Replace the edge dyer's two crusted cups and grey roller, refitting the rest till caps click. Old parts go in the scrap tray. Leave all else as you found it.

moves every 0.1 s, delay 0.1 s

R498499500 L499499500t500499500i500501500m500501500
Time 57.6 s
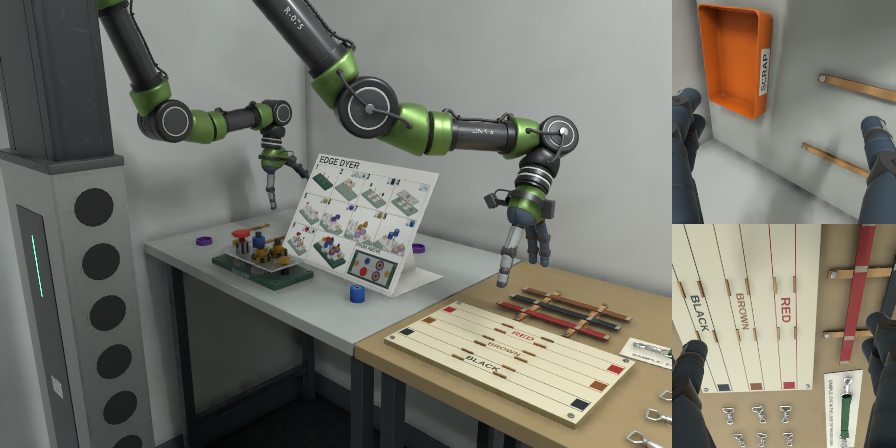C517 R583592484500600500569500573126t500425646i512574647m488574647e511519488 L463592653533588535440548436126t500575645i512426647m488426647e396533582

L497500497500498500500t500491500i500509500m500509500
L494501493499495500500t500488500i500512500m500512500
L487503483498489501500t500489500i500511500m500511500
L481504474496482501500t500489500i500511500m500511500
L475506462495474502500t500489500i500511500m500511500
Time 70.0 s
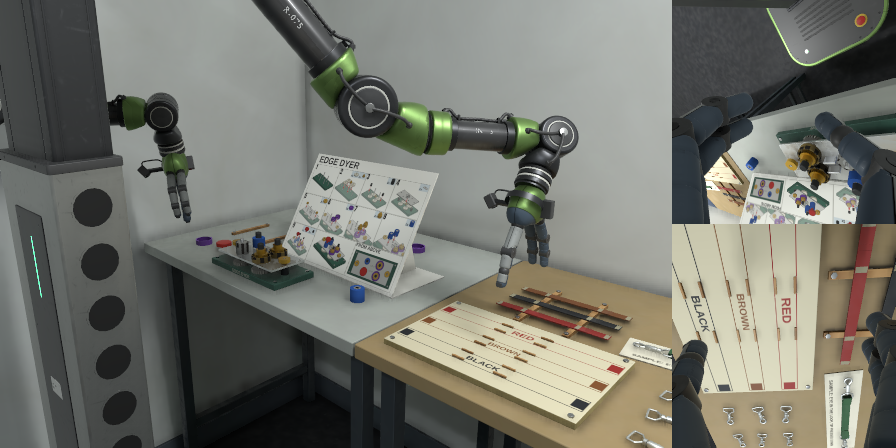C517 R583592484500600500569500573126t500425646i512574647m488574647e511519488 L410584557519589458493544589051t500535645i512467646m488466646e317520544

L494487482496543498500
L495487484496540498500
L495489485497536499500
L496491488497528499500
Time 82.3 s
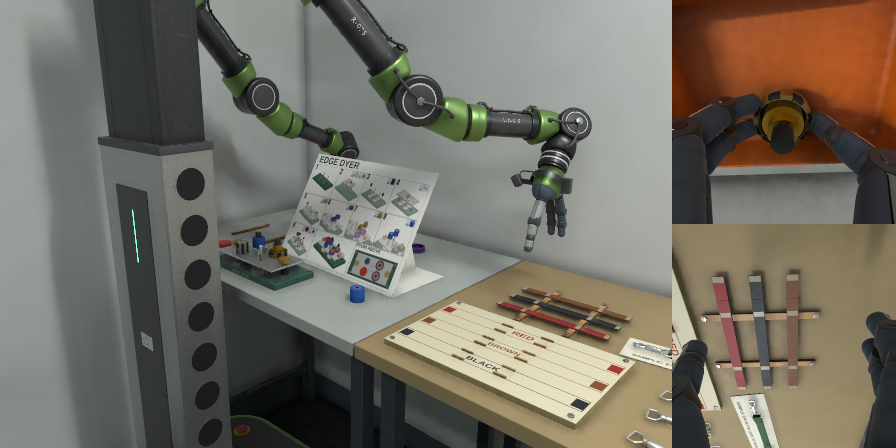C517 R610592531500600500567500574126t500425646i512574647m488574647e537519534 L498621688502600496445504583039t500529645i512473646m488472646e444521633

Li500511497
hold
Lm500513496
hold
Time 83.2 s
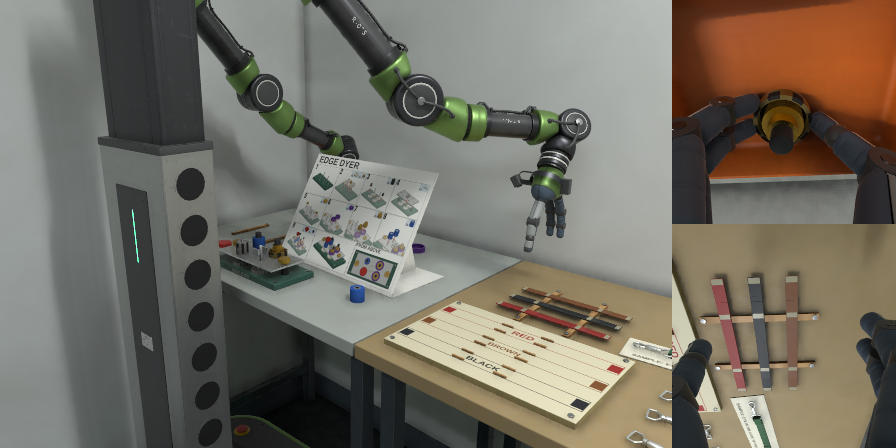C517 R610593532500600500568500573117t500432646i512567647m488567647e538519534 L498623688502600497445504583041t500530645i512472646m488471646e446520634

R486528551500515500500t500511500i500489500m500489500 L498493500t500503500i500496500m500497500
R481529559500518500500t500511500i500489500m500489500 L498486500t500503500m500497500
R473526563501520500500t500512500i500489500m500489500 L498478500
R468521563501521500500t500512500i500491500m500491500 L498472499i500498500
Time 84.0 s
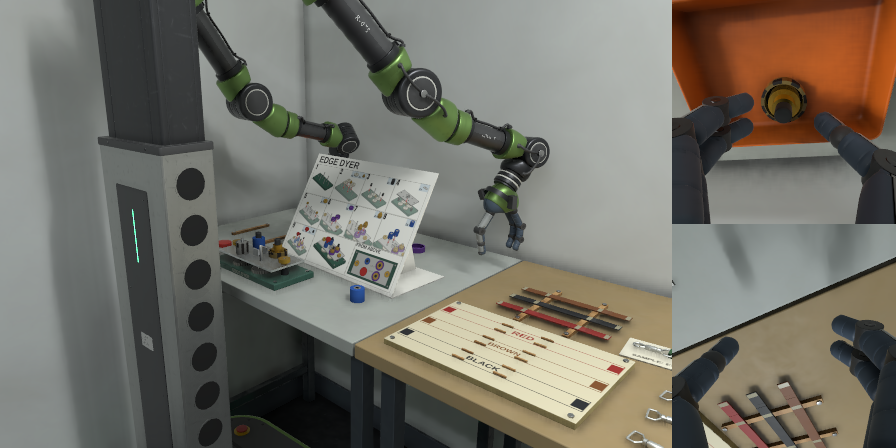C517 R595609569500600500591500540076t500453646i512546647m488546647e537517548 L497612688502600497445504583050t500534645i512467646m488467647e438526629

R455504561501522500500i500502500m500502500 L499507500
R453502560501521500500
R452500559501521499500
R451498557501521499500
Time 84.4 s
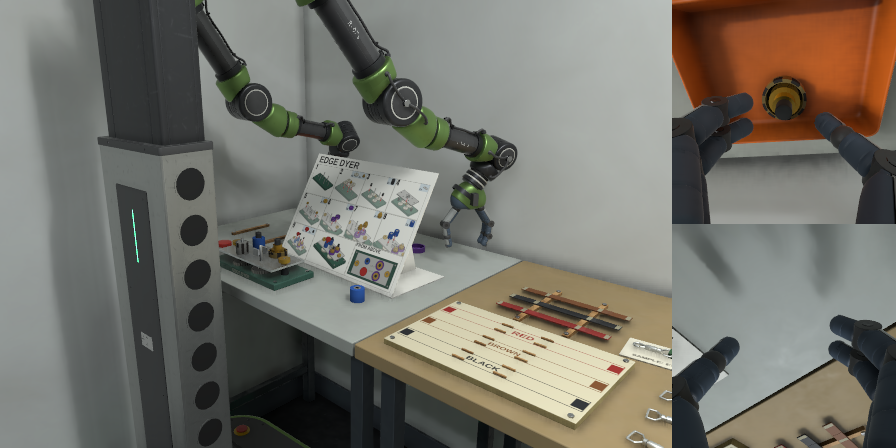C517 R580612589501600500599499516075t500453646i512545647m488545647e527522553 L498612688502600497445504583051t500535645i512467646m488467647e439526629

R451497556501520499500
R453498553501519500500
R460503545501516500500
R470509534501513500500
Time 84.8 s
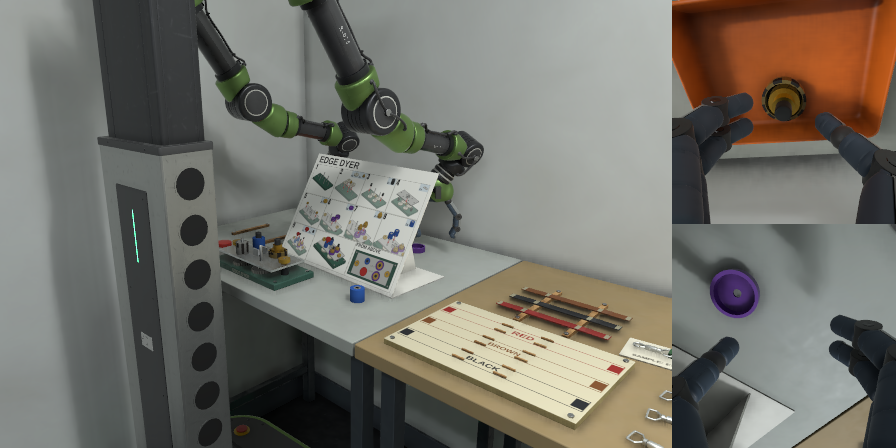C517 R564611608502600499600498493075t500453646i512546647m488546647e516527556 L497612688502600497445504583051t500535645i512467646m488467647e439526629

R481512520501508500500
R491511509
R497507502
hold
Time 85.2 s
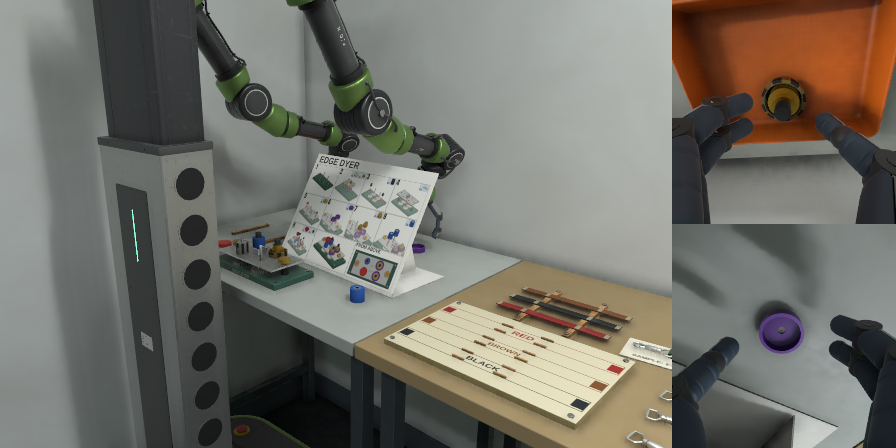C517 R556615617502600499598498481075t500453646i512546647m488546647e513527558 L497612689502600497445504583051t500535645i512467646m488467647e439526629

R499500499
hold
hold
hold
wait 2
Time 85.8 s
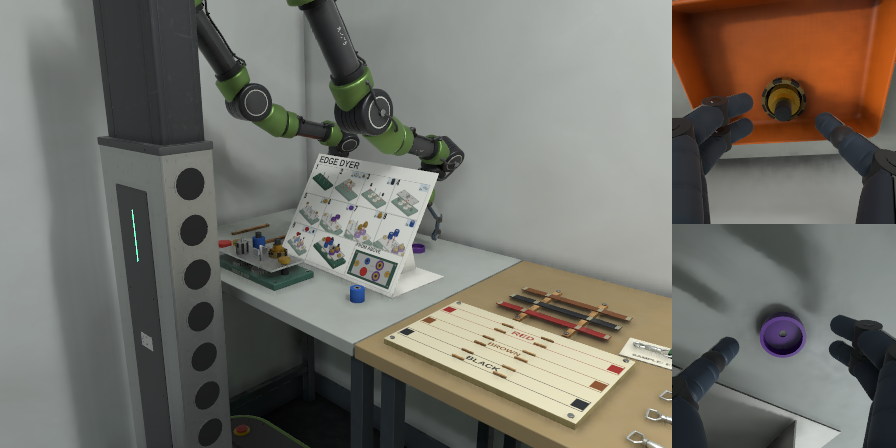C517 R556616617502600500598498481075t500453646i512546647m488546647e514527559 L497612688502600497445504583051t500535645i512467646m488467647e439526629

R498498499
hold
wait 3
R498503496t500508500i500495500m500495500
R497506492t500510500
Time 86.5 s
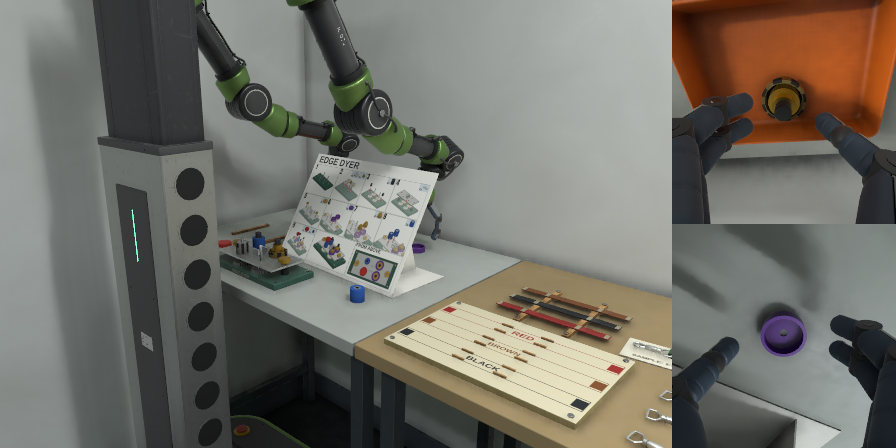C517 R555616617502600500598498481075t500453646i512546647m488546647e513527558 L497612688502600497445504583051t500535645i512467646m488467647e439526629

R496512491t500504500
R497516493t500504500i500495500m500495500
R498517496i500495500m500495500
R499514498t500505499i500497499m500497499
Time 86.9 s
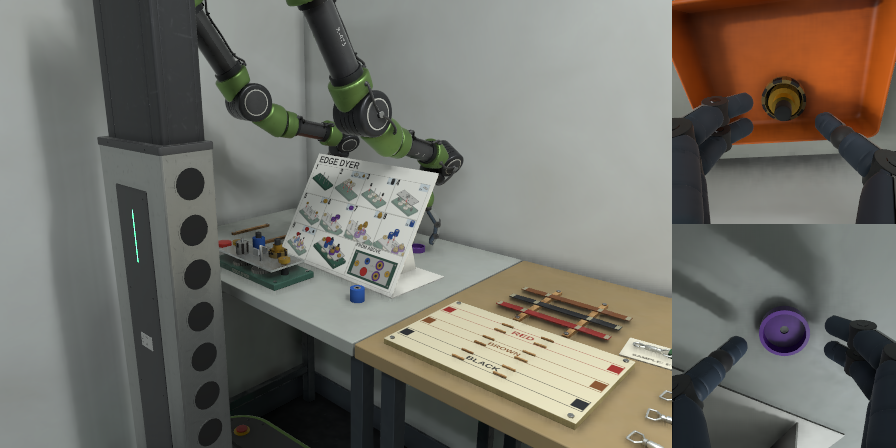C517 R555619615502600500598498481063t500460646i512541647m488541647e513528558 L497612688502600497445504583051t500535645i512467646m488467647e439526629

R499509499t500520496i500486498m500486498
Rt500507498i500494499m500494499
Rt500496501i500501501m500501501
Rt500489502i500505501m500505501
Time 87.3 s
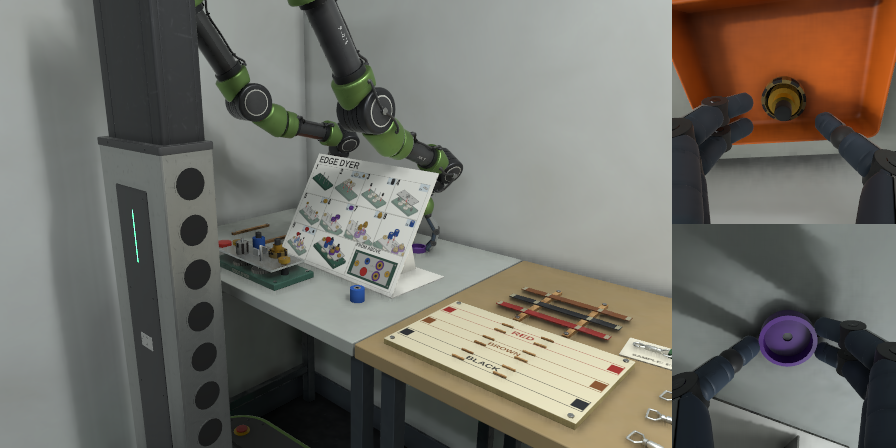C517 R555623615502600500598498481042t500472644i512532646m488532646e515526559 L497612689502600497445504583051t500535645i512467646m488467647e439526629

hold
Rt500497500
Rt500505500i500495500m500495500
R499500500t500505500i500495500m500495500
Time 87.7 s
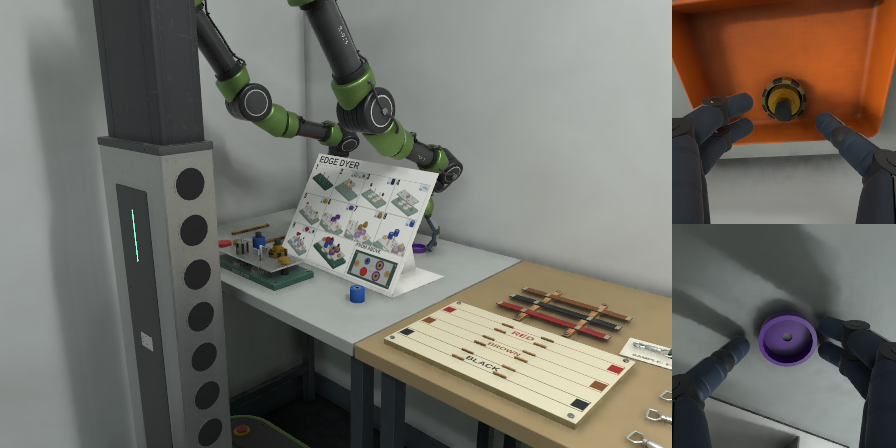C517 R555623615502600500598498481057t500462646i512536647m488536647e515526559 L497612688502600497445504583051t500535645i512467646m488467647e439526629

Rt500505500i500495500m500495500
Rt500505500i500495500m500495500
R499499499t500505500i500495500m500495500
Rt500505500i500495500m500495500
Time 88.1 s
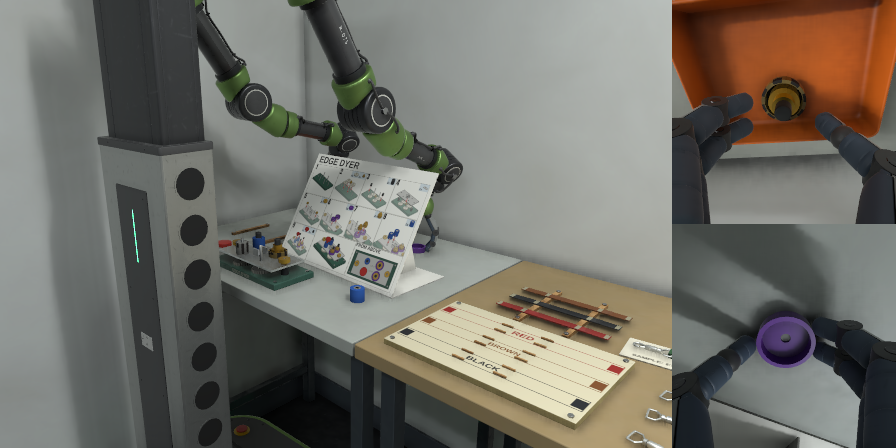C517 R555624615502600500598498481044t500469646i512530647m488530647e515526559 L497612688502600497445504583051t500535645i512467646m488467647e439526629

Rt500501500i500499500m500499500
Rt500506498i500496499m500496499
R499495499t500511497i500492498m500492498
R498487499t500514496i500489497m500489497
R495473501500503500500
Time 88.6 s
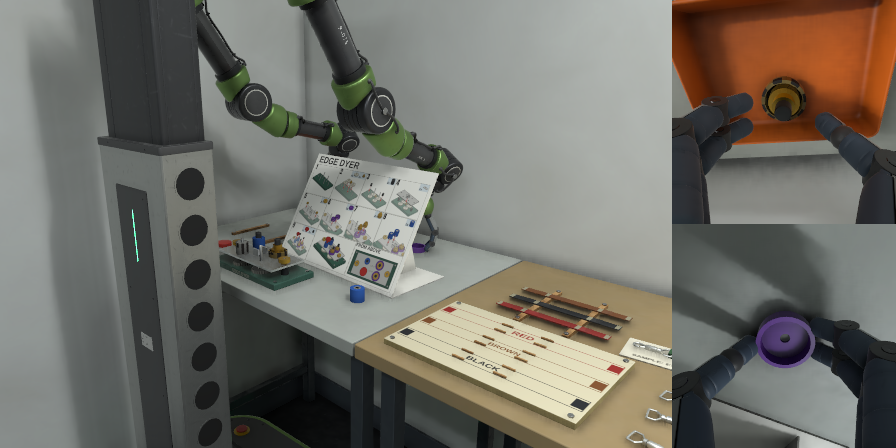C517 R555623615502600500598498481040t500471645i512529647m488529647e515526559 L497612688502600497445504583051t500535645i512467646m488467647e439526629

R489457502500506500500m500489497
R482443503501509500500t500513497
R475433504501512500500
R470427504502514500500
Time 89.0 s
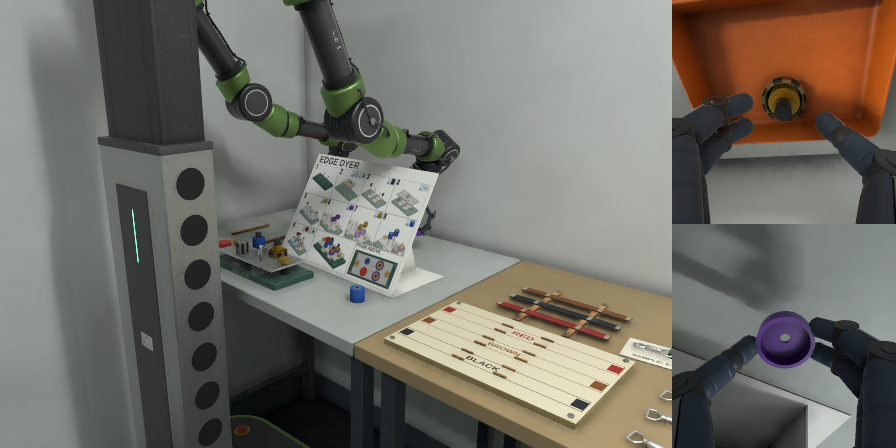C517 R551609616502600500597498474040t500471645i512528646m488528646e508531553 L497612688502600497445504583051t500535645i512467646m488467647e439526629

R467425505502516501500
R466425504502516501500
R465426504502516501500
R464427502502516500500
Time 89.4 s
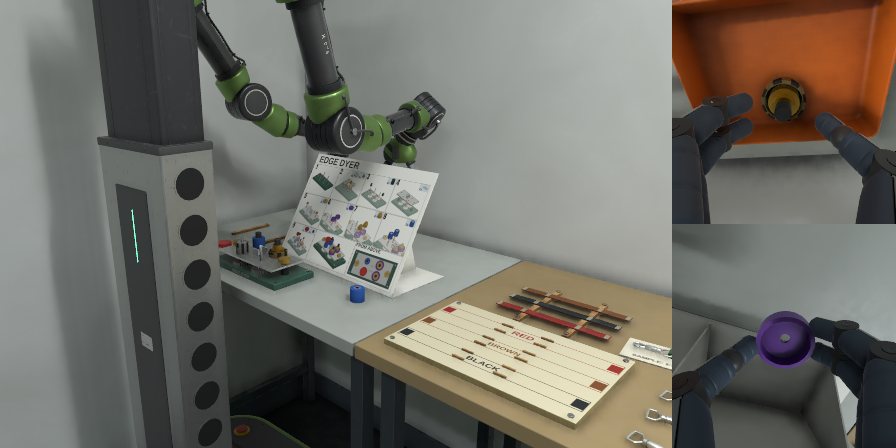C517 R541584617502600502590499457040t500471645i512528646m488528646e498536545 L497612688502600497445504583051t500535645i512467646m488467647e439525629

R461428501502516500500
R458432497501515500500
R455438493501514501500
R451450487501511501500
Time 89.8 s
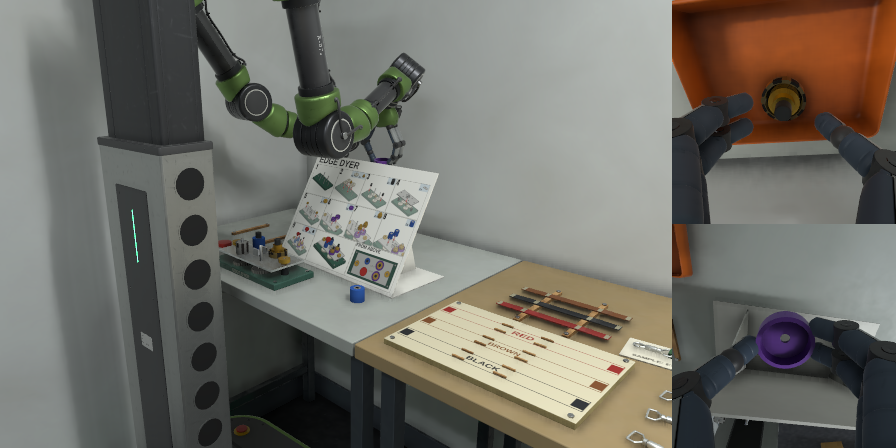C517 R528560617503600504581500442040t500471645i512528646m488528646e492537542 L497612688502600497445504583051t500535645i512467646m488467647e439525629

R447466480
R443484473
R439502465499498501500
R438517461499495501500
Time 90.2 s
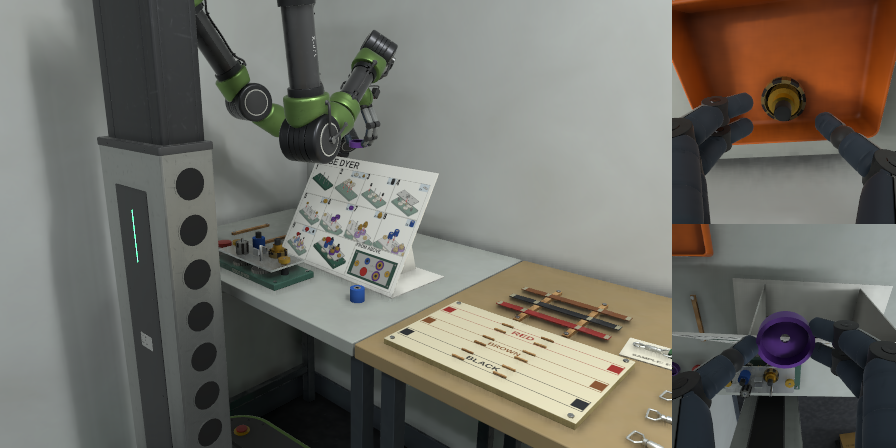C517 R510549610503600505576501436040t500471645i512528646m488528646e485539535 L497612689502600497445504583051t500535645i512467646m488467647e439525629

R439529459498493501500
R442537459499491501500
R444542459498491501500
R446544460499490501500
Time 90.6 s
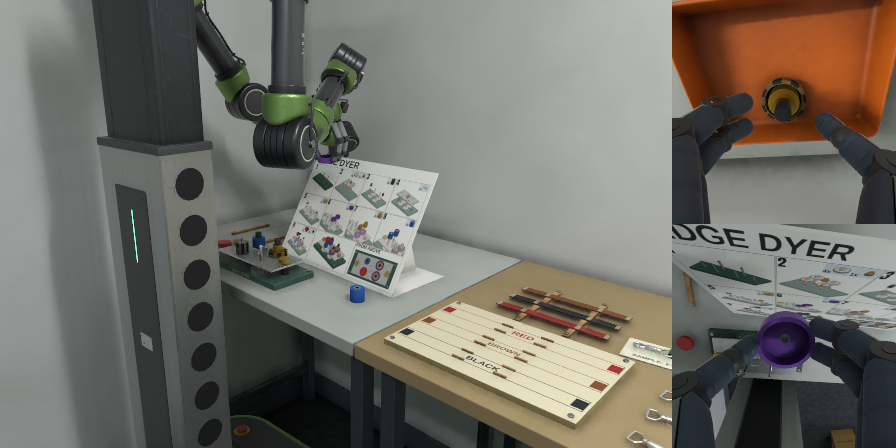C517 R490559596503600503582500442040t500471645i512528646m488528646e475538514 L497612688502600497445504583051t500535645i512467646m488467647e439525629

R446546461498491500500
R447547461499490500500
R447548461499491500500
R448548461499490501500
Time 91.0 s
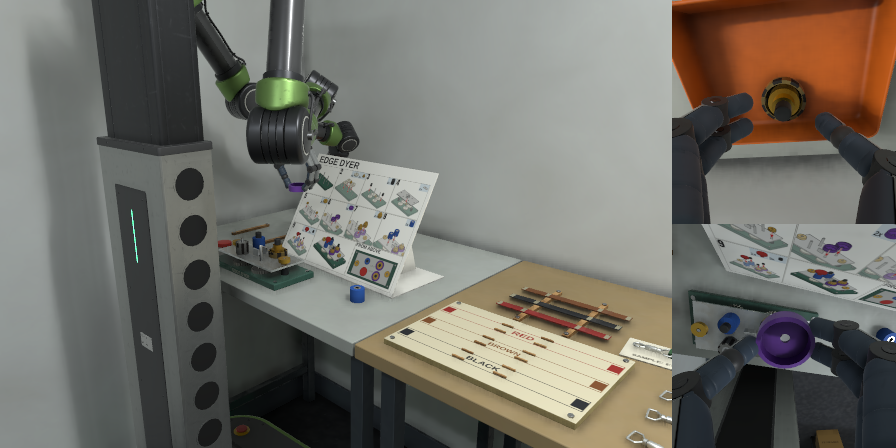C517 R472575583503600501588498452040t500471645i512528646m488528646e474532491 L497612688502600497445504583051t500535645i512467646m488467647e439525629

R449549462498491501500
R455548466498492501500
R464545473499493501500
R475536483
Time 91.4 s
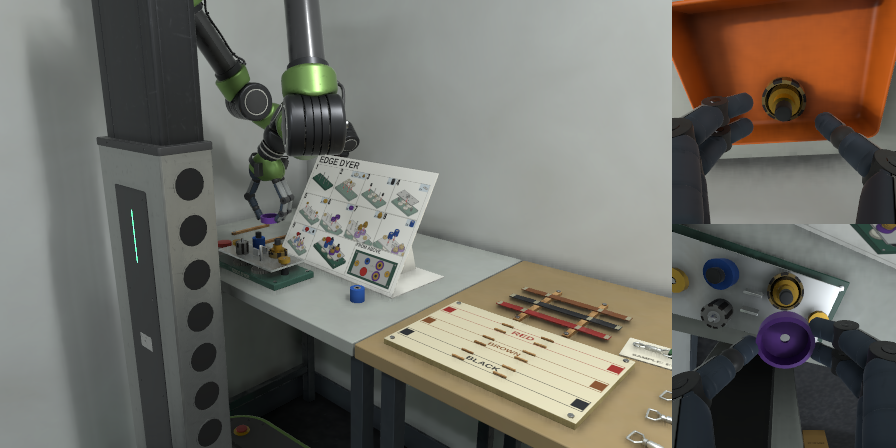C517 R457591570502600499592497461040t500471645i512528646m488528646e489527481 L497612688502600497445504583051t500535645i512467646m488467647e439525629

R486525491
R493515496
hold
hold
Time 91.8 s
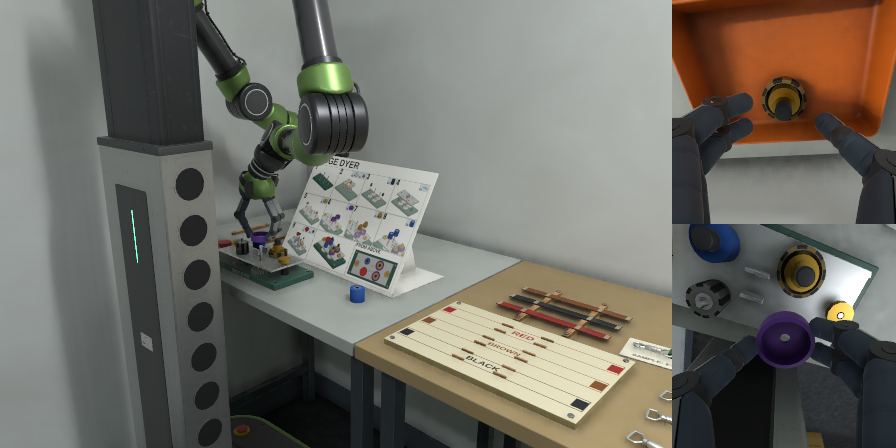C517 R452600567502600499593498464040t500471645i512528646m488528646e497526482 L497612688502600497445504583051t500535645i512467646m488467647e439525629

hold
hold
R499502500
R499504500
R499507500
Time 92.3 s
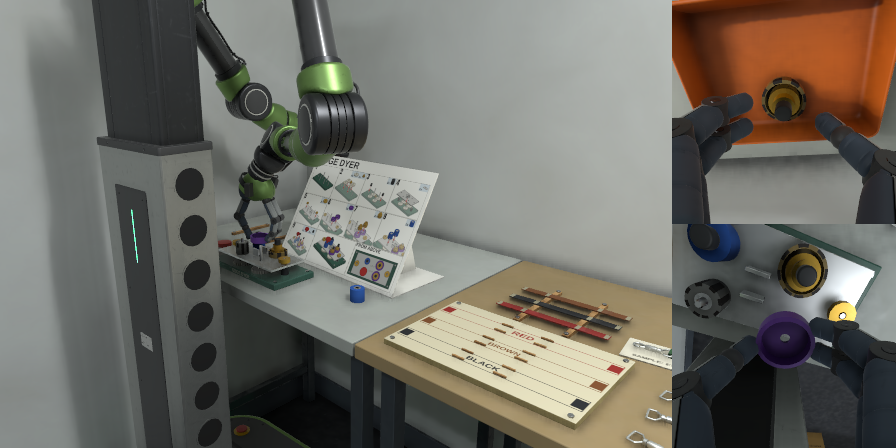C517 R452600567501600500593499464040t500471645i512528646m488528646e497526482 L497612688502600497445504583051t500535645i512467646m488467647e439525629

R499509500
R499512500
R499514500
R500520499
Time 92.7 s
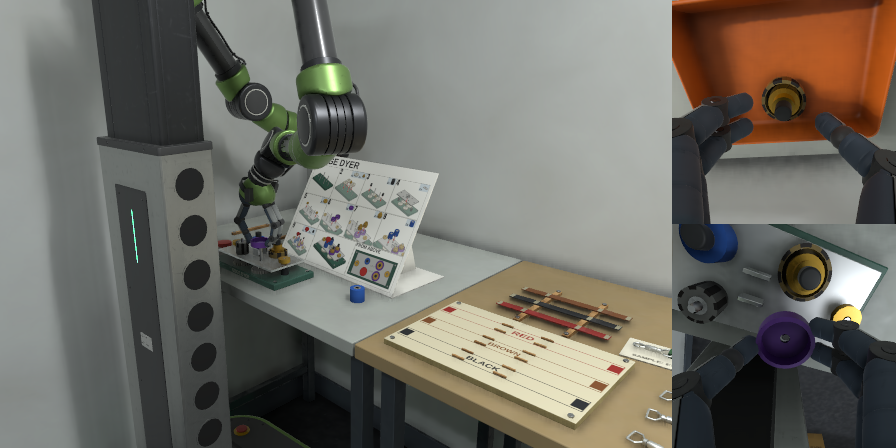C517 R452604567501600499593499464039t500471645i512528646m488528646e497527483 L497612688502600497445504583051t500535645i512467646m488467647e439525629

R499524500
R499523500
R499517500
R499510499
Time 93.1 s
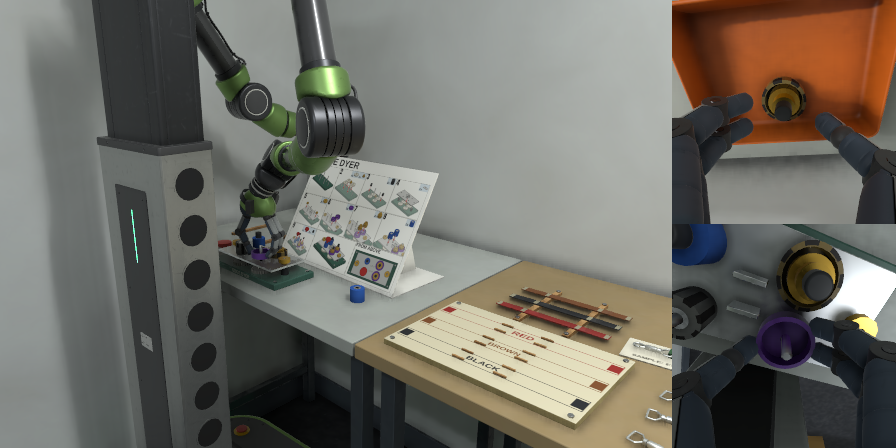C517 R452611567501600499593498464039t500471645i512528646m488528646e496528484 L497612688502600497445504583051t500535645i512467646m488467647e439525629

hold
hold
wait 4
R499501500
hold
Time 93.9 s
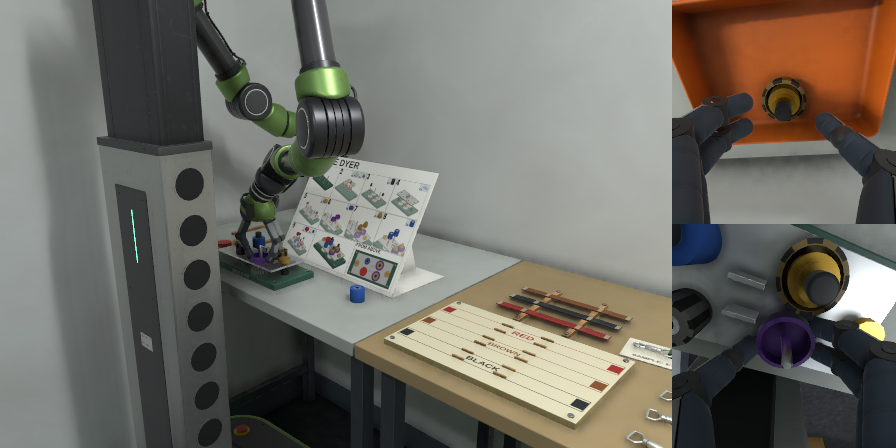C517 R452613567501600500593499464039t500471645i512528646m488528646e496528485 L497612688502600497445504583051t500535645i512467646m488467647e439525629

hold
hold
R499501499t500506499i500494499m500494499 L496498496499497500500
Rt500501500i500499500m500500501 L492497491499493499500
Rt500498500i500502500m500502500 L483495483498486499500
